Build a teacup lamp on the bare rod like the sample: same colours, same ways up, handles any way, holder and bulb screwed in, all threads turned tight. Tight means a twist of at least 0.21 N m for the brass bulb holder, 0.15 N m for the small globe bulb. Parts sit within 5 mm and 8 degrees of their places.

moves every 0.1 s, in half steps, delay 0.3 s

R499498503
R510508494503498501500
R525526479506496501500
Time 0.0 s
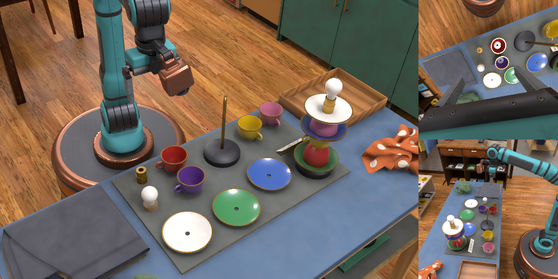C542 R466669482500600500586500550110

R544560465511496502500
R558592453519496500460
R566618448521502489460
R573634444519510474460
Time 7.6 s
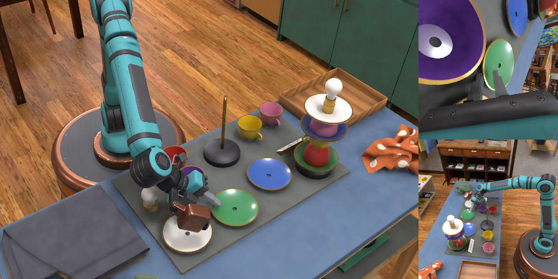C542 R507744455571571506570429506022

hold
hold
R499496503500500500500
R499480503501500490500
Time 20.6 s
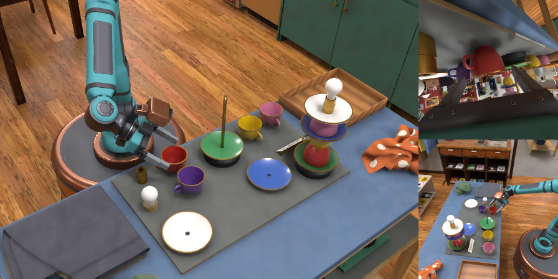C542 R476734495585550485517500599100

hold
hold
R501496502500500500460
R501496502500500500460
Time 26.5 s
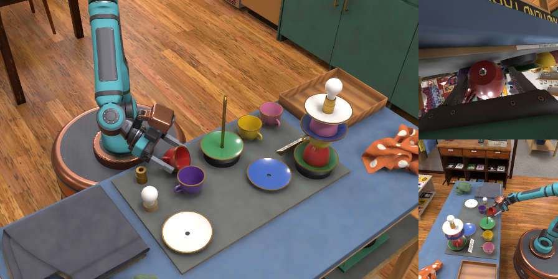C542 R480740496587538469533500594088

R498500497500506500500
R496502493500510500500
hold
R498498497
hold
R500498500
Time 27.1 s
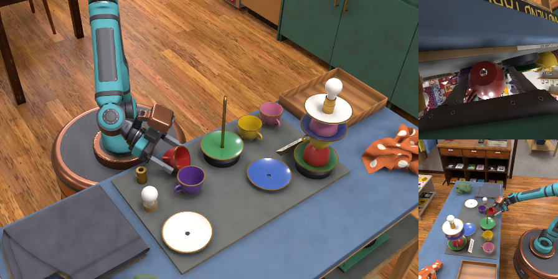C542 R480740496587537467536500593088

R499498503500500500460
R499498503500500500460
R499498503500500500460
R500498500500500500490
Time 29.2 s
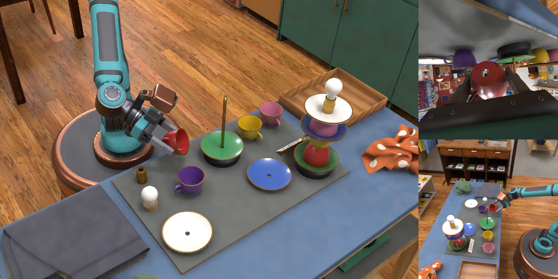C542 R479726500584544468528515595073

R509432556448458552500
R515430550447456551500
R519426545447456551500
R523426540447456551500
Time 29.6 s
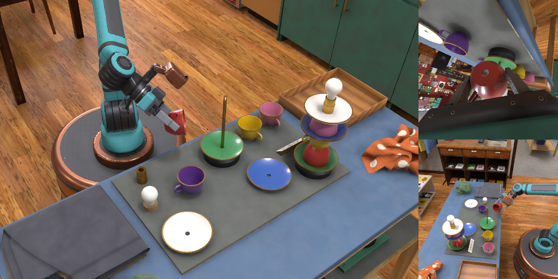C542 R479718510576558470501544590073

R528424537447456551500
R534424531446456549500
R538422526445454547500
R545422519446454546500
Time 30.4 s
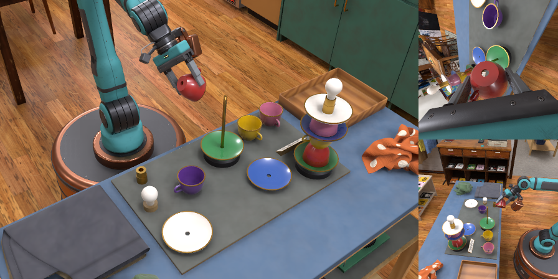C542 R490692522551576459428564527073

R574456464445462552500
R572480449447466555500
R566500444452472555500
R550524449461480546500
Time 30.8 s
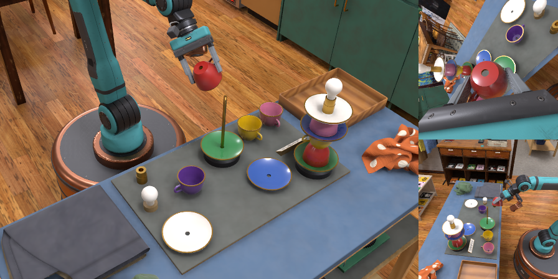C542 R501681520540573445410542489073

R534544460470486535500
R517560478482492521500
R506568491
R500564500
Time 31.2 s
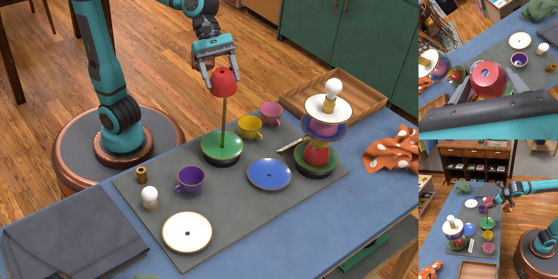C542 R511682511529567432406508468073

R497554502
R497536502
R497520502
R498508501
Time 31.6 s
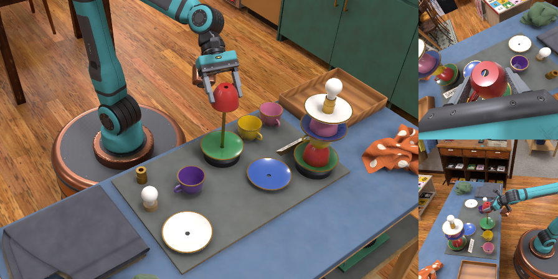C542 R513694509526565429406500465073

hold
hold
hold
hold
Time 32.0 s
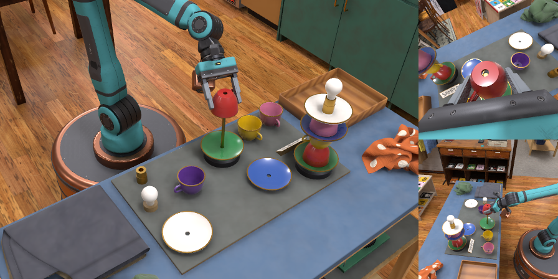C542 R513698509526565429406500465073

hold
hold
R497496502
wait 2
R498500501
R498504501498500501500
R499508503497500499500
R499510503
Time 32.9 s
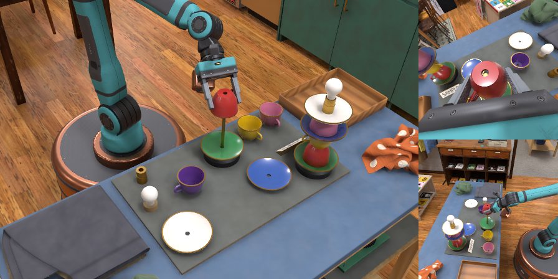C542 R513698509526565429406500465073

R499512503
R498512501
R498512501
hold
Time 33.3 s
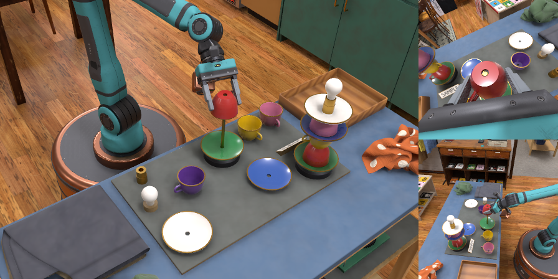C542 R513699509526565428406500465073

hold
hold
hold
hold
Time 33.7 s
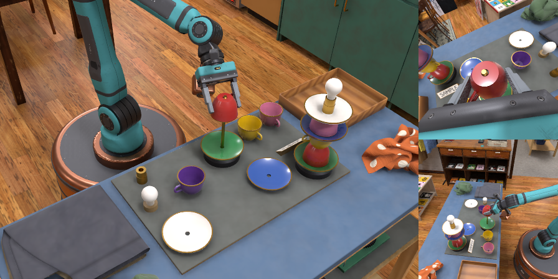C542 R513701509526565428406500465073

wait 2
R498524501
R498550501
R498576501
R499586503
R499590503
R499592503
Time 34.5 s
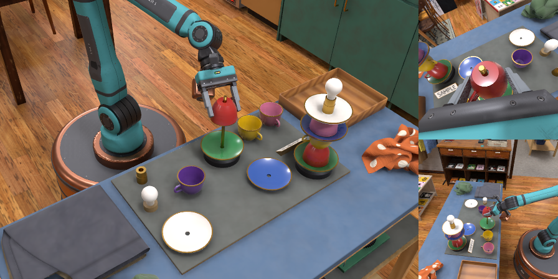C542 R513707508526564428406500465073

R498592504
R498586504
R499570503
R498548501
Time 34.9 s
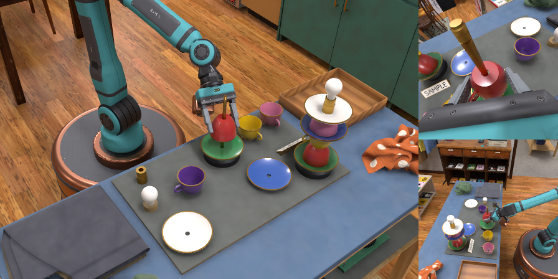C542 R513722509526564428406500465073

R498526501
R497510502500500500515
hold
R498498501
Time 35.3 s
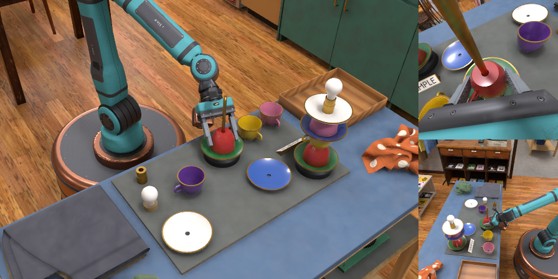C542 R513734509527565428406500465073

hold
hold
hold
R492478517
R488460534
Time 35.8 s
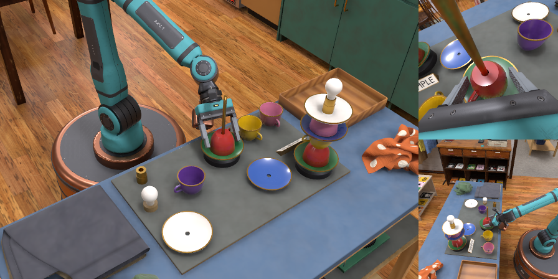C542 R513735509526565428406500465088

R492444550503506498500
R505442561508514497512
R538454571513530499500
R567470578518546498500
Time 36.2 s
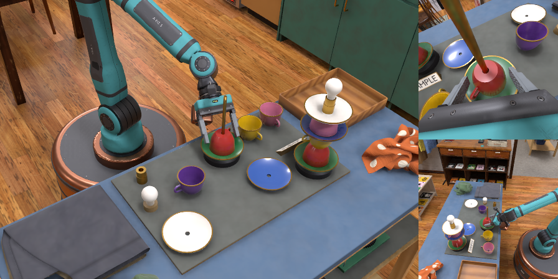C542 R512731512526565428406500465088

R592490584517552501500
R602502585514548503500
R590512573510532505500
R566518555506514506500
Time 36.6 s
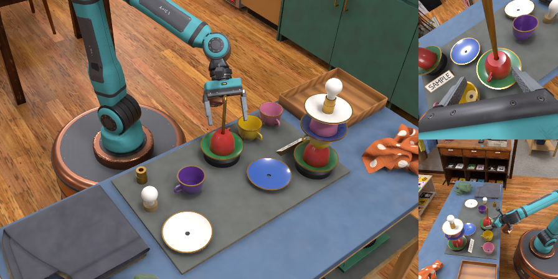C542 R518724523514570430401503483100

R539516532
R521508518501496502500
hold
R502500503
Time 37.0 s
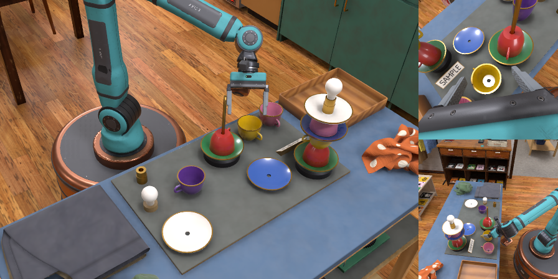C542 R533726535500574433400500501100

hold
hold
hold
R497516495
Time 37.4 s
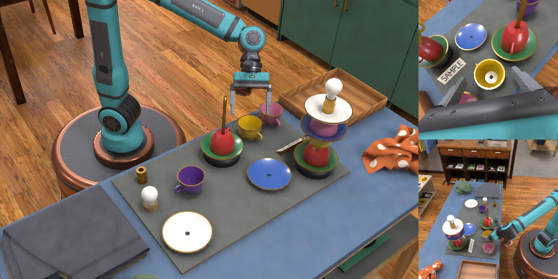C542 R535727536500574433400500499100

R497532488
R498546482
R497546481
R498540482
R498530485
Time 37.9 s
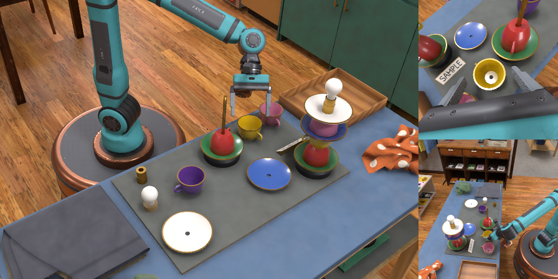C542 R535729536501574433400500499100

R498518489
hold
hold
hold
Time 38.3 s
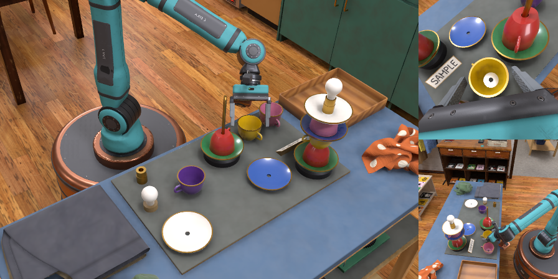C542 R535737532500574433400500499100

R498498501500500500460
R498498501500500500460
R498498501500500500460
R497498499500500500460
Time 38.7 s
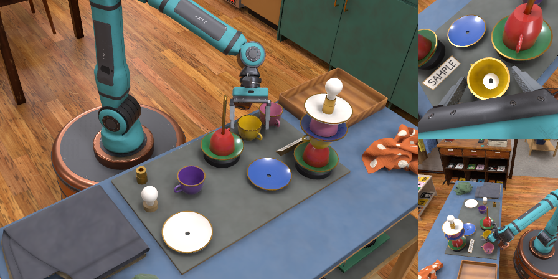C542 R535739531501574433400500499100

R497498499500500500490
R496498500500500500490
R497484499500500500490
R497460499
R498440501
R498432501
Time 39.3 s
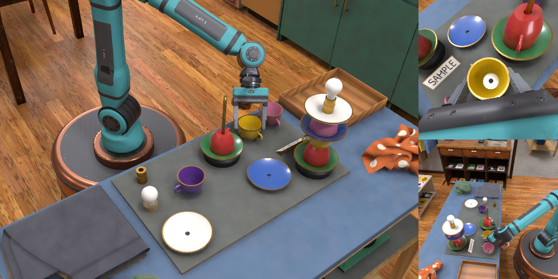C542 R535739531501574433400500499077

R497446502
R498466501
hold
hold
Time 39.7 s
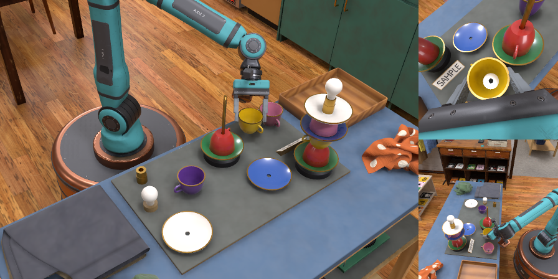C542 R535730531500574433400500499077

hold
R497474499498500494500
R496446498496502490500
R493410493493504485500
R488384489493508485500
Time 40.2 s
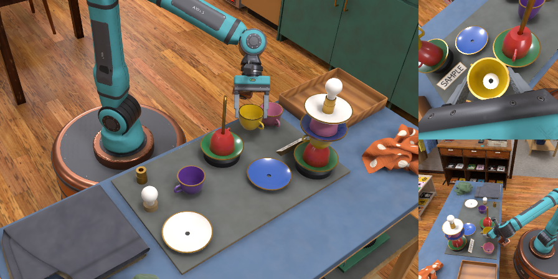C542 R535727531500574433400500499077

R481366481493518493500
R471358476496532500500
R457358470498546508500
R446360463502554511500
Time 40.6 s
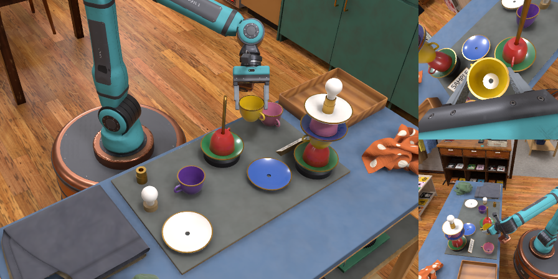C542 R534715530504572431400506501077

R432370453504560510500
R423386442505560508500
R418420431505554504500
R424458425504542500500
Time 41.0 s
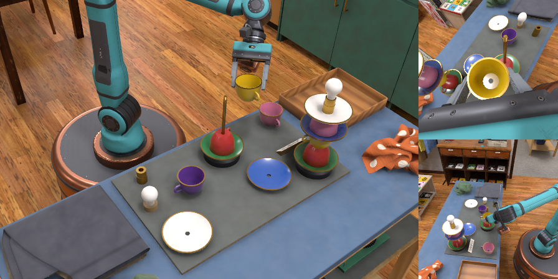C542 R528692526487572432403504523077

R442492439501528497500
R463512460500516500500
R481516481
R490512492500502500500
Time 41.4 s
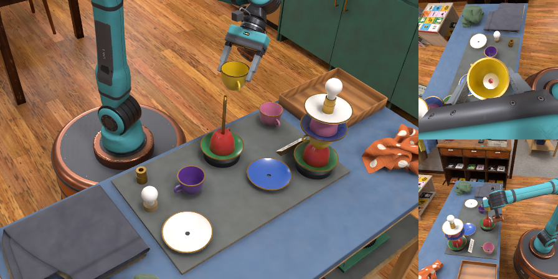C542 R516677515466574442414501552077

hold
R497500499
hold
hold
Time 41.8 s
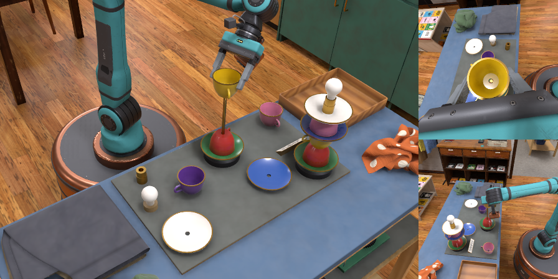C542 R511679510462574444418501557077

hold
hold
R496500500
R496504500
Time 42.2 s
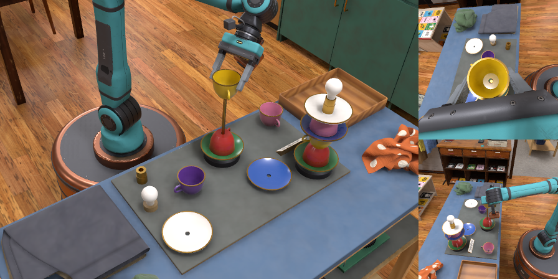C542 R511680509462574444418501557077

R497508499
R498510501501500502500
R498512501
R498512501
R497510502
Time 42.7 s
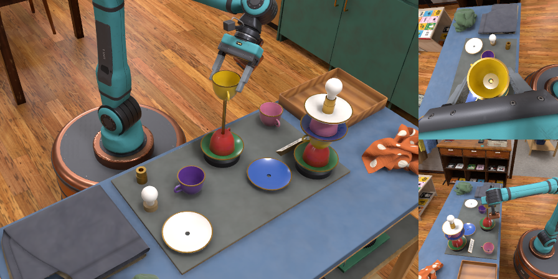C542 R511681509462574444418501557077

R497506502
R497504502
R497500499
hold
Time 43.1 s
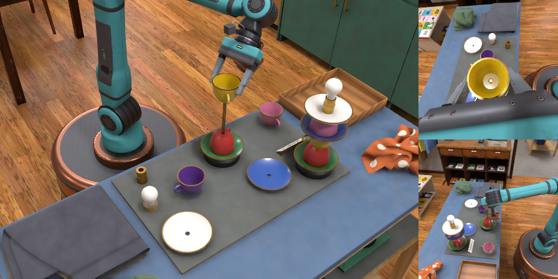C542 R511683509461574445418500557077

hold
hold
hold
hold
hold
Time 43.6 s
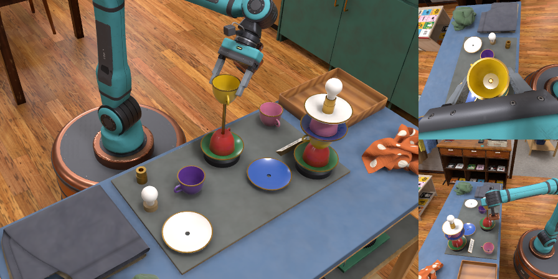C542 R511684509461574445418500557077

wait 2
R496522500
R496548500
R497572502
R497582502
R498586501
R498588501501500497500
R497586502
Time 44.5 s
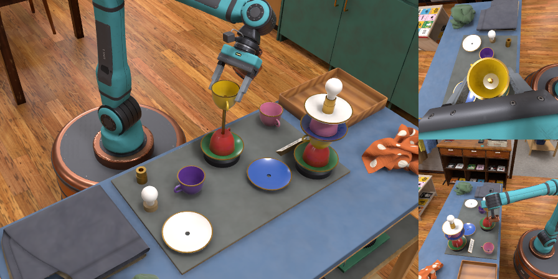C542 R511691509461574445418500557077

R498582504
R498564504
R497546502
R498522501
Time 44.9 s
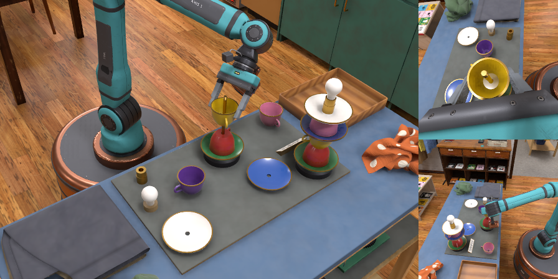C542 R511706509462574445418500557077

R497510502500500500511
R498500501
hold
hold
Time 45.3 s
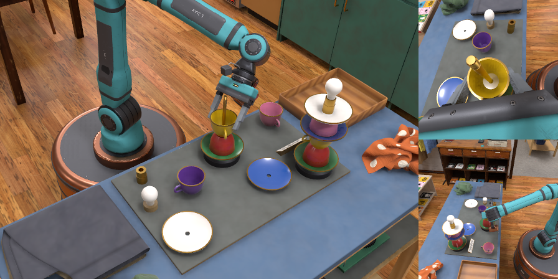C542 R511715509462574445418501557077

hold
hold
R506478513
R512456523501502497500
R513438527504508491500
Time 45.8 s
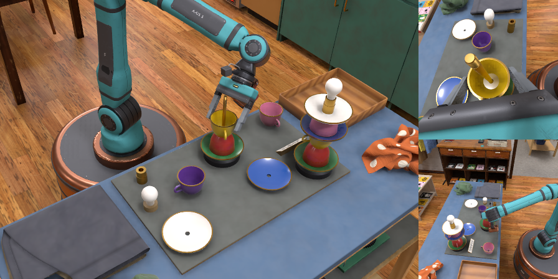C542 R511716509462574445418501557088

R504432521504518481500
R484436501509532466500
R468444480511544455500
R456454461516554447500
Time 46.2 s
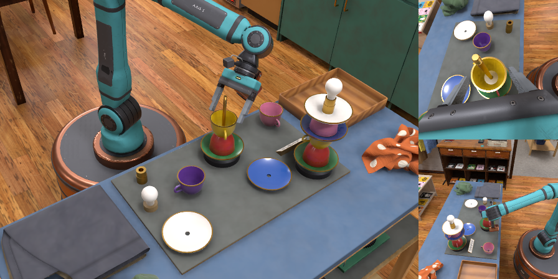C542 R513709512463576446420502559088

R455468448518560446460
R459486436520564447460
R466502429523566450460
R478524424528568454460
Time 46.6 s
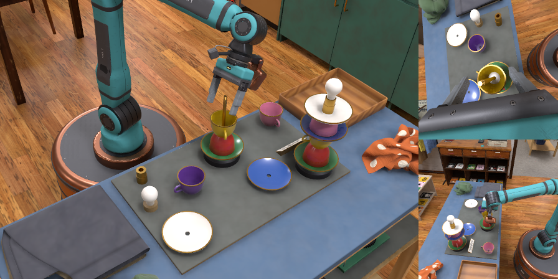C542 R508700509472588461440516579088

R489540424530568457477
R503554427532566458500
R514564432536566460500
R524570437541564460500
